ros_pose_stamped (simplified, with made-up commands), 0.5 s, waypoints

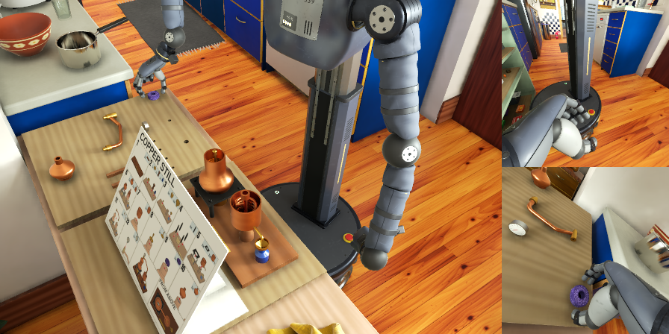R 261 -525 839, 0 0 -100, 83 -56 0, 57, tips 15 12 124, 24 84 126, 6 84 126, -10 40 65, -21 39 59. L 113 366 584, -58 21 -79, 33 94 1, 37, tips 15 -21 124, 21 -72 126, 4 -73 125, -13 -73 121, -28 -75 109. Base. Camera 1017 637 1758, -53 -48 -70, -67 74 0
right_pose: {position: {x: 0.2609, y: -0.5254, z: 0.8385}, orientation: {x: 0.882, y: 0.470, z: 0.000, w: 0.000}}
right_gripper: {position: 0.0575}
right_thumb: {thumb_x: 0.0154, thumb_y: 0.0118, thumb_z: 0.1244}
right_index: {index_x: 0.0237, index_y: 0.0844, index_z: 0.1256}
right_middle: {middle_x: 0.0058, middle_y: 0.0841, middle_z: 0.1255}
right_ring: {ring_x: -0.0095, ring_y: 0.0397, ring_z: 0.0655}
right_little: {little_x: -0.0210, little_y: 0.0391, little_z: 0.0591}
left_pose: {position: {x: 0.1128, y: 0.3665, z: 0.5841}, orientation: {x: -0.156, y: -0.932, z: -0.061, w: 0.321}}
left_gripper: {position: 0.0370}
left_thumb: {thumb_x: 0.0153, thumb_y: -0.0206, thumb_z: 0.1245}
left_index: {index_x: 0.0211, index_y: -0.0724, index_z: 0.1255}
left_middle: {middle_x: 0.0040, middle_y: -0.0728, middle_z: 0.1252}
left_ring: {ring_x: -0.0125, ring_y: -0.0732, ring_z: 0.1213}
left_little: {little_x: -0.0278, little_y: -0.0750, little_z: 0.1093}
base: {forward: 0.0000, left: 0.0000, turn_left: 0.000}

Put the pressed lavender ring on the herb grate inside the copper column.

right_pose: {position: {x: 0.2605, y: -0.5254, z: 0.8318}, orientation: {x: 0.882, y: 0.471, z: 0.000, w: 0.000}}
right_gripper: {position: 0.0562}
right_thumb: {thumb_x: 0.0153, thumb_y: 0.0116, thumb_z: 0.1243}
right_index: {index_x: 0.0237, index_y: 0.0822, index_z: 0.1256}
right_middle: {middle_x: 0.0058, middle_y: 0.0833, middle_z: 0.1255}
right_ring: {ring_x: -0.0095, ring_y: 0.0397, ring_z: 0.0665}
right_little: {little_x: -0.0216, little_y: 0.0389, little_z: 0.0591}
left_pose: {position: {x: 0.1128, y: 0.3667, z: 0.5850}, orientation: {x: -0.154, y: -0.933, z: -0.057, w: 0.320}}
left_gripper: {position: 0.0374}
left_thumb: {thumb_x: 0.0154, thumb_y: -0.0205, thumb_z: 0.1243}
left_index: {index_x: 0.0210, index_y: -0.0728, index_z: 0.1252}
left_middle: {middle_x: 0.0041, middle_y: -0.0730, middle_z: 0.1253}
left_little: {little_x: -0.0278, little_y: -0.0751, little_z: 0.1093}
base: {forward: 0.0000, left: 0.0000, turn_left: 0.001}
